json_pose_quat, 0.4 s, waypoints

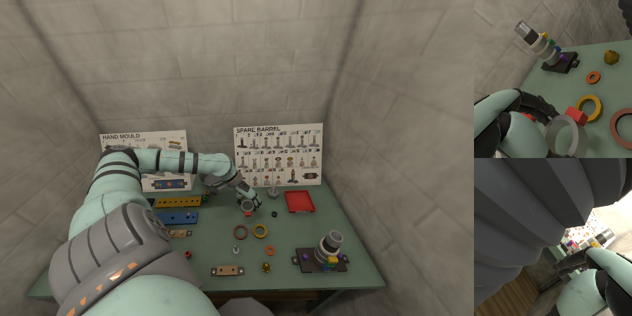R 154 -175 13, 24 27 -93, 51 78 36, 81, tips 13 -10 103, 18 89 104, 3 90 105. L 366 317 95, 0 0 -100, -43 90 0, 47, tips 13 -9 104, 21 -68 106, 5 -68 105. Base. Head 45 36. Camera 90 63 637, 53 57 -63, 70 -71 -5
{"right": {"position": [0.154, -0.175, 0.013], "rotation": [0.078, 0.285, 0.941, 0.168], "gripper": 0.081, "thumb": [0.013, -0.010, 0.103], "index": [0.018, 0.089, 0.104], "middle": [0.003, 0.090, 0.105]}, "left": {"position": [0.366, 0.317, 0.095], "rotation": [0.001, -0.219, 0.976, 0.002], "gripper": 0.047, "thumb": [0.013, -0.009, 0.104], "index": [0.021, -0.068, 0.106], "middle": [0.005, -0.068, 0.105]}, "base": [0.000, 0.000, 0.000], "head": [0.784, 0.628]}

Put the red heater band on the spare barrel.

{"right": {"rotation": [0.077, 0.285, 0.940, 0.169]}, "left": {"position": [0.393, 0.175, 0.173], "rotation": [-0.002, -0.224, 0.975, 0.000], "gripper": 0.032, "thumb": [0.014, -0.027, 0.102], "index": [0.020, -0.060, 0.105], "middle": [0.005, -0.060, 0.104]}, "head": [0.782, 0.628]}
